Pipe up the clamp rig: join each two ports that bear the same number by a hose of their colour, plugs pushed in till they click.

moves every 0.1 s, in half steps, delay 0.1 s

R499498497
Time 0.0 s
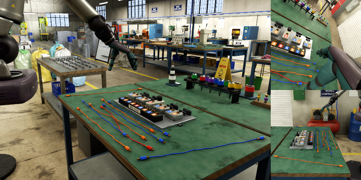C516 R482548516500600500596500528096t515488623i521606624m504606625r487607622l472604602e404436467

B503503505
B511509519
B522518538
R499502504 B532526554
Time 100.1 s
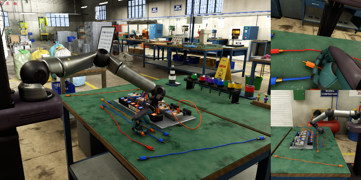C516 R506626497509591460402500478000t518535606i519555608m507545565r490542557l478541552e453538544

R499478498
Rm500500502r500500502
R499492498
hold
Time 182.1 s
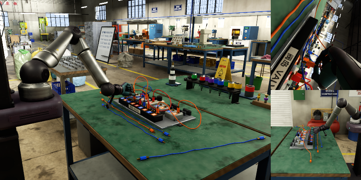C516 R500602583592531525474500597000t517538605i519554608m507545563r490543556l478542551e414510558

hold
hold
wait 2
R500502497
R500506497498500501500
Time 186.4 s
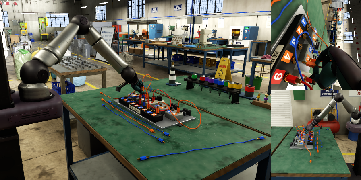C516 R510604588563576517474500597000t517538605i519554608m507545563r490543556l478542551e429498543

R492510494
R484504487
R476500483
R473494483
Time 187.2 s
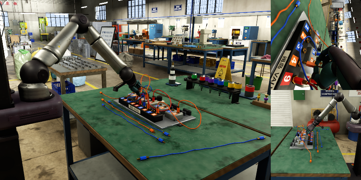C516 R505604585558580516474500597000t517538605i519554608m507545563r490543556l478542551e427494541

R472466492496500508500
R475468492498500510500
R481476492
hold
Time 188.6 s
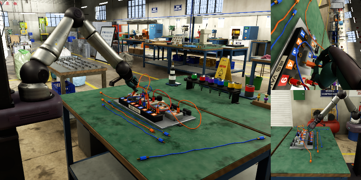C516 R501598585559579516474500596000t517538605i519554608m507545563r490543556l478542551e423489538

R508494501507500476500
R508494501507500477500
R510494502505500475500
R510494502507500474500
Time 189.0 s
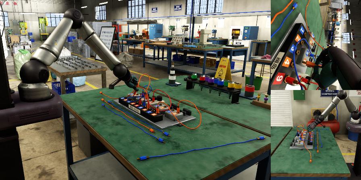C516 R503597585570569519474500596000t517538605i519554608m507545563r490543556l478542551e421491542

R508494504507500474500
R507496502508500475500
R507496502508500475500
R506500501507500476500
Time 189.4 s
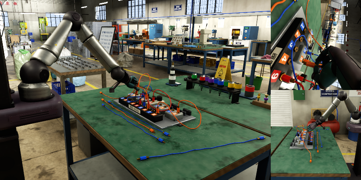C516 R504596586578559521473500596000t517538605i519554608m507545563r490543556l478542551e418494545

R506502501507500476500
R504504499505500478500
R502504499506500479500
R502506499506500482500
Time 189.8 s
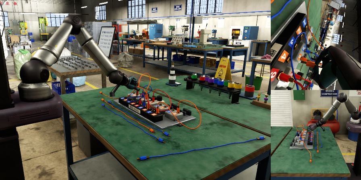C516 R505596587585548523473500596000t517538605i519554608m507545563r490543556l478542551e417498550

R499508498505500483500
R499510498506500485500
R497514497504500486500
R497516497504500486500
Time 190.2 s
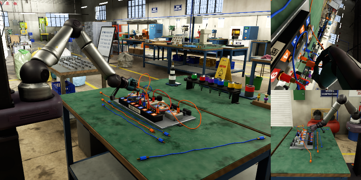C516 R505597587588540524473500596000t517538605i519554608m507545563r490543556l478542551e417503553

R496518495504500486500e493540526
R496518495504500486500e493542526
R495518494504500486500e493540524
R496512495e497528515
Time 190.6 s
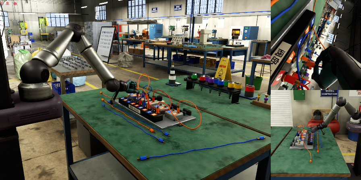C516 R505600587591534525473500596000t517538605i519554608m507545563r490543556l478542551e416508557

R497506497502500493500e499516508
hold
hold
R500500497
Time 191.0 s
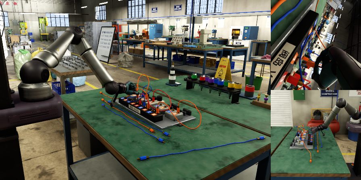C516 R505601587592531525473500596000t517538605i519554608m507545563r490543556l478542551e416510558

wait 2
R500498497499500506500
R503500497497500513500
R506500498495500519500
R509502498493500524500
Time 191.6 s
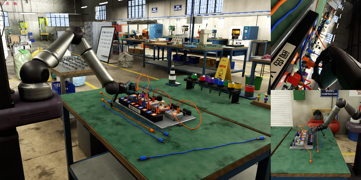C516 R505601587591534525473500596000t517538605i519554608m507545563r490543556l478542551e417509556

R509502498493500524500
R506500498493500524500
R506502498492500525500
R507500499492500525500
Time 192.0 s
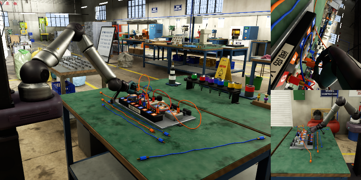C516 R506602587586546524473500596000t517538605i519554608m507545563r490543556l478542551e419505553

R509502498493500526500
R509500495495500525500
R507500496495500525500
R507502496492500525500
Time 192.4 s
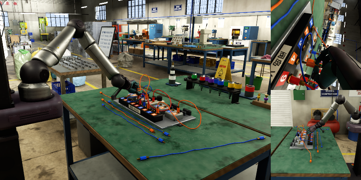C516 R507603587579558522473500596000t517538605i519554608m507545563r490543556l478542551e423501549

R507502499492500525500
R509502498492500525500
R509502498493500524500
R507500496495500522500
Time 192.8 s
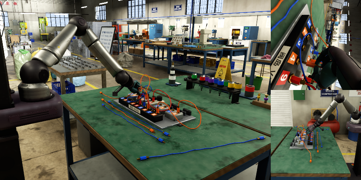C516 R508605587570568519473501596000t517538605i519554608m507545563r490543556l478542551e426498545

R505500496495500519500
R502502496495500517500
R499502496497500513500
R495504494498500510500
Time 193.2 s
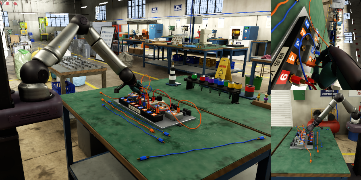C516 R508605587564575517473500596000t517538605i519554608m507545563r490543556l478542551e429497543

R488504492499500508500
R481502490498500507500
R474502487
R470502488
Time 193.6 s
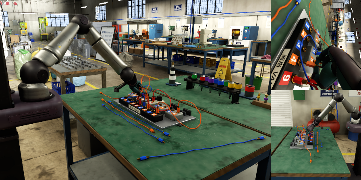C516 R507606586560579516473500596000t517538605i519554608m507545563r490543556l478542551e429496542

R467504494
R465504498
R460504499
R458502499500500503500
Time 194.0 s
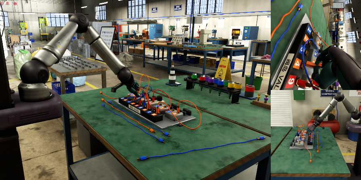C516 R502607585559579516473500596000t517538605i519554608m507545563r490543556l478542551e426495542

R453500500
R452500501498500504500
R452500501498500504500
R459500500
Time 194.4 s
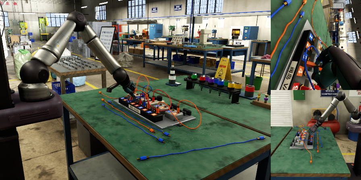C516 R495607585558580516473500596000t517538605i519554608m507545563r490543556l478542551e423493542

R480498501500500500500
R506496501502500496500
R527496501504500492500
R537496501504500489500
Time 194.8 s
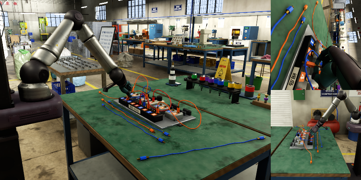C516 R492607586558580516473501596000t517538605i519554608m507545563r490543556l478542551e422492543

R540496501504500489500
R537496501504500489500
R534494501502500490500
R531490503502500490500
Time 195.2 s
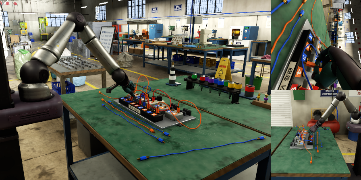C516 R498607587563576517473500596000t517538605i519554608m507545563r490543556l478542551e424495544

R531482503504500492500
R528478503504500492500
R521480501502500493500
hold
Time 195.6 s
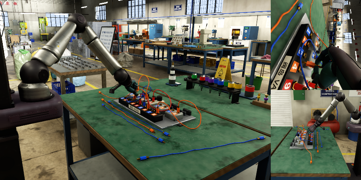C516 R503604587566573518473500596000t517538605i519554608m507545563r490543556l478542551e425495544

hold
hold
hold
R499498496503500495500
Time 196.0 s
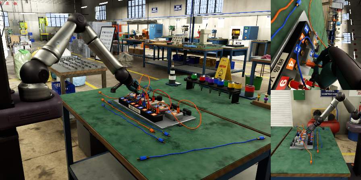C516 R504603588567572518473500596000t517538605i519554608m507545563r490543556l478542551e424495544

R499498496505500488500
R498498494508500481500
R499496496507500476500
R499496493507500476500
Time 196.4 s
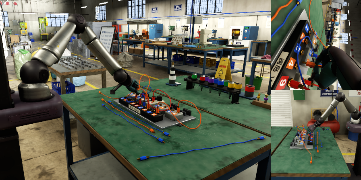C516 R504603587572566520473500596000t517538605i519554608m507545563r490543556l478542551e423497546

R499494493507502476500
R499496493507502476500
R498498494507500476500
R498498494505500478500e482528528
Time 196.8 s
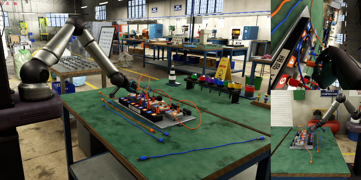C516 R504602587580556522474500596000t517538605i519554608m507545563r490543556l478542551e420500549

R498498491505500481500
R498498494505500483500
R498498494506500485500
R498498494504500486500
